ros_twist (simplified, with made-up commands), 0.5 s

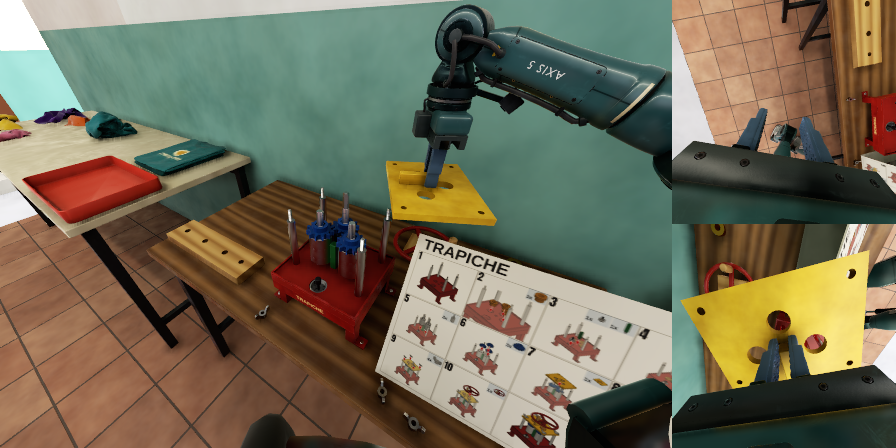R 482 -285 349, 0 -1 -100, -94 33 -1, 14. L 334 342 352, 25 9 -96, 34 -94 1, 46. Base. Head -13 36. Camera 115 -20 550, 78 -18 -59, -23 -97 0

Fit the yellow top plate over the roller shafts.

right_twist: {linear: {x: 0.036, y: 0.093, z: 0.017}, angular: {x: -0.02, y: 0.00, z: 0.62}}
right_gripper: {position: 0.000}
left_twist: {linear: {x: 0.000, y: 0.000, z: 0.000}, angular: {x: 0.00, y: 0.00, z: 0.00}}
left_gripper: {position: 0.046}
cmd_vel: {linear: {x: 0.000, y: 0.000}, angular: {z: 0.000}}
head: {pan: 0.00, tilt: 0.00}
